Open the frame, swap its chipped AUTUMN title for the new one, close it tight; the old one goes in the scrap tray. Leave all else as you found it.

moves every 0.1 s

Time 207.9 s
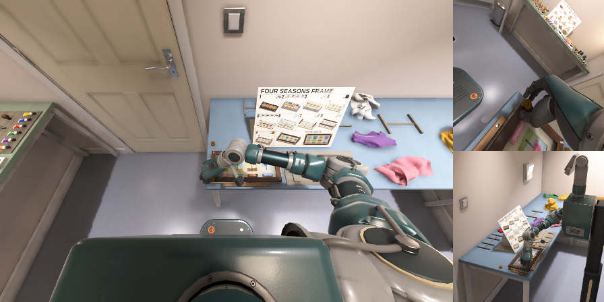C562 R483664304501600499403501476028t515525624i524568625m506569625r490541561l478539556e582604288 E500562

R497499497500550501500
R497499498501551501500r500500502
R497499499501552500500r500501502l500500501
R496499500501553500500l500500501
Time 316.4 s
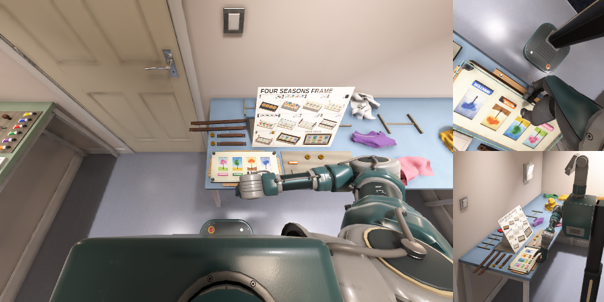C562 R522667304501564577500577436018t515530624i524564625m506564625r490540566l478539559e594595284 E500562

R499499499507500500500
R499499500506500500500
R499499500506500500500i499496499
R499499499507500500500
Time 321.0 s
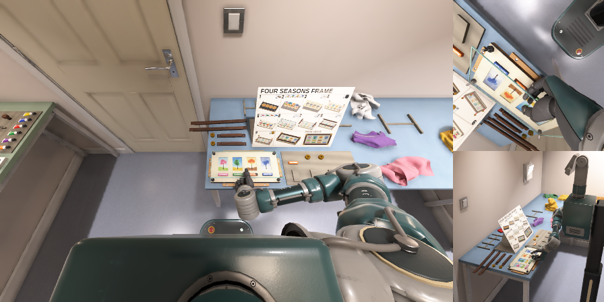C562 R521661311501528596512595472010t515538624i524563626m507562626r490540566l478539559e590601282 E500562

Rt500504500
Rt500504500
Rt500504500
Rt500506497i499494498m499495498r500500499
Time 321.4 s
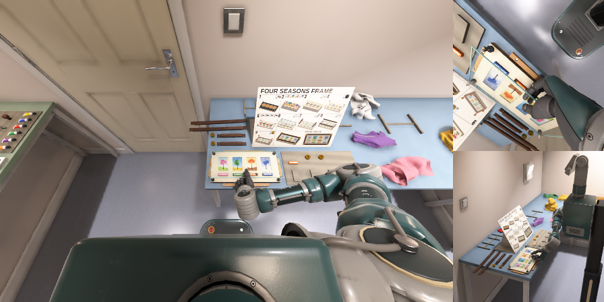C562 R521661311501528596512595472005t515543624i524563626m507562626r490540566l478539559e590601282 E500562

Rt502521489i498486495m499487494r500500498l501500498
Rt505534478i497479491m499480489r500500497
Rt507538473i497477490m499479488r500500497l501500497
Rr500500497
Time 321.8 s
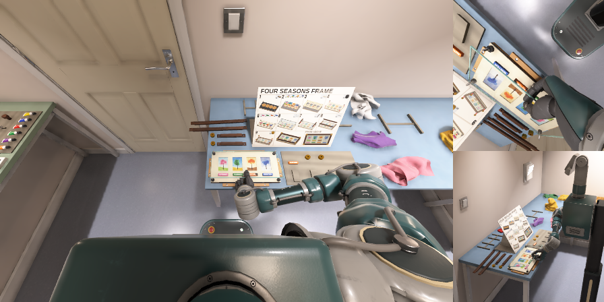C562 R521661311501528596512595472000t515547622i518559624m507558624r490540563l479539557e590601282 E500562

R499500499i498478490r500500497l501500498
Ri503477489r500500497l500500498
R498500499t507536474i501477489r500500497l500500498
R499500499
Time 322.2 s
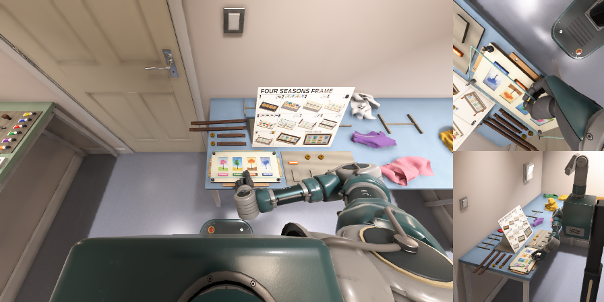C562 R521661311501528596512595472000t517547622i524559625m505557624r490540559l479539554e590602282 E500562

Ri496478490r500501498l500501498
R500500499
R500501499
Rt501538474i490480491m500483490r499501498l500501498
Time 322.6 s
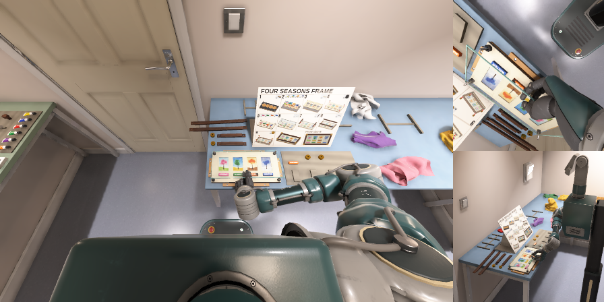C562 R521662311500528596512595472000t520546622i530557624m505556623r490541558l479540553e590602282 E500562

hold
R501500500502500499500t500538473i490480490
R501500499505500499500r500502499
R500499499506500500500
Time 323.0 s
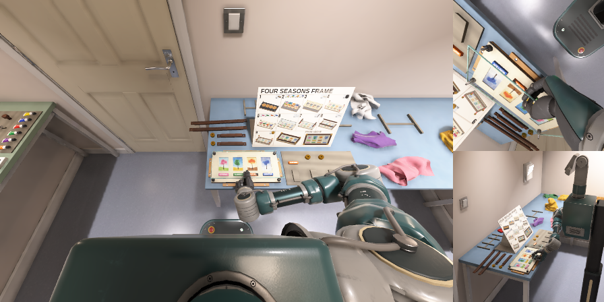C562 R521662311500525597512596475000t519547622i525559625m507557624r490542556l478541551e590602281 E500562

R499499499506500500500
R499499498506500500500
R499498498506500500500t501537474i495478489l500501500
R499498499506500500500
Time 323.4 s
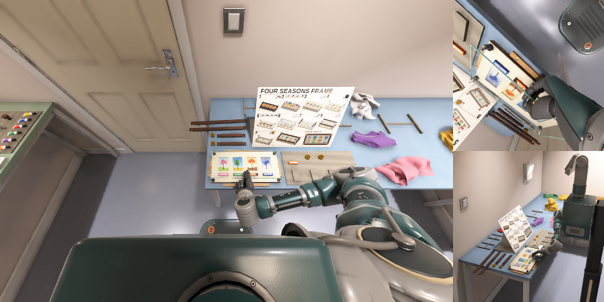C562 R521661310500516599512598484000t519546622i526559625m507557624r490543556l478542551e589604280 E500562

R499499499506500500500
R499499499506500500500
R500499499506500499500
R500499499504501499500
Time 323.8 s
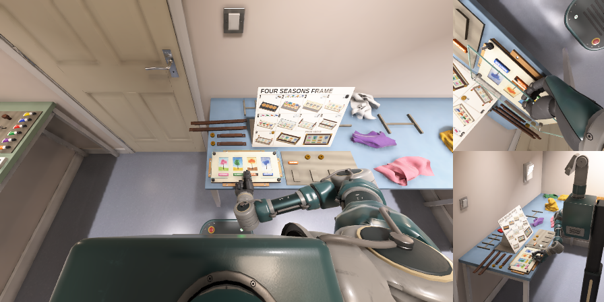C562 R521661310500509600512599492000t519546622i527558625m507557624r490543556l478542551e588605279 E500562

R500500499502501500500
hold
hold
R500498499503500499500t500538473m498483491
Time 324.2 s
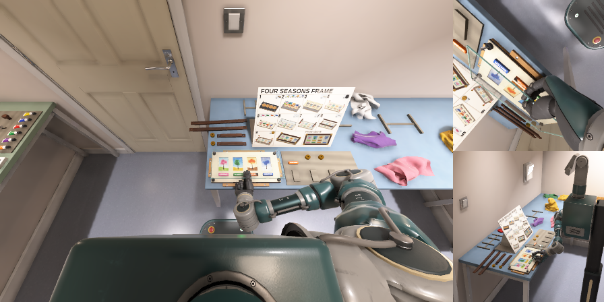C562 R521661310500508600512599492000t519546622i527558625m507557624r490543556l478542551e588606279 E500562

R499497499505500499500
R499498499505500499500
R498498499505500499500i493478489m503481489
R498498498504500500500
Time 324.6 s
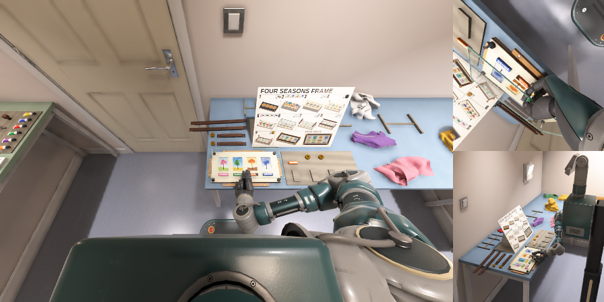C562 R521660310500501600513599499000t517546622i524559625m503556623r490543556l478542551e587607278 E500562

R498498498504500500500
Rt501537474m501482490
hold
Rm500483491
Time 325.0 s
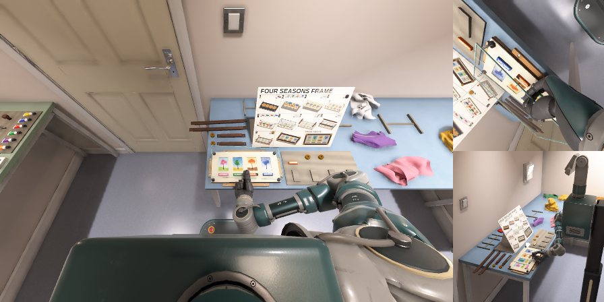C562 R521659310500498600513599502000t517546622i522559625m507556624r490543556l478542551e587607278 E500562

Rt500537474m499484491
hold
hold
R500492500501499498500i498476488m504481488
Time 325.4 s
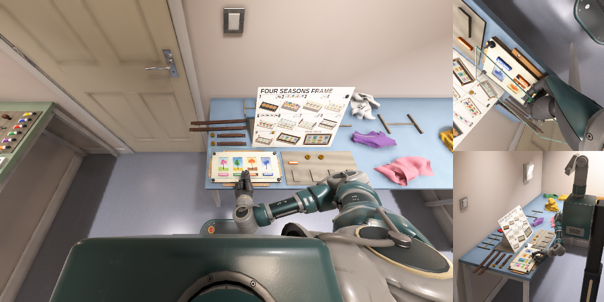C562 R521659310500498600513599502000t515546622i522559625m501555623r490543556l478542551e587607278 E500562

R502486500501499496500e503493506
R511488502
R521493506501499498500t501537475m500483491
R530495508500499498500
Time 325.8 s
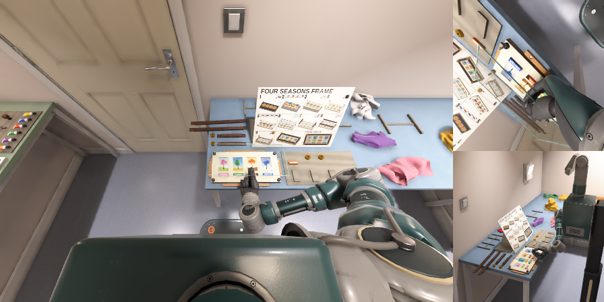C562 R528655312498498600518598502000t516546622i521559624m508556624r490543556l478542551e592603279 E500562

R535496509501500498500m499485492
R536497509501500498500
R534497509t500537474i498478489m496485492
R527497507500499499500
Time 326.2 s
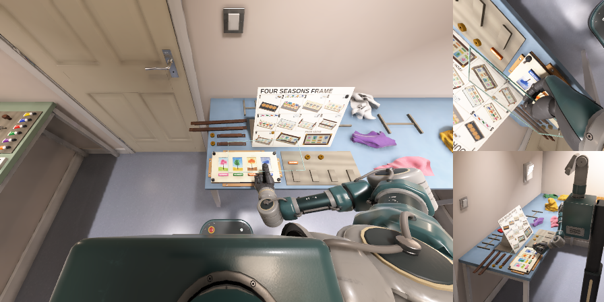C562 R543654316498498600520598502000t515546622i524558624m507557624r490543556l478542551e603592274 E500562

R519497505
R509498502501500499500i495480490m499481489
R502499500t504536475i494482491m499478487
hold
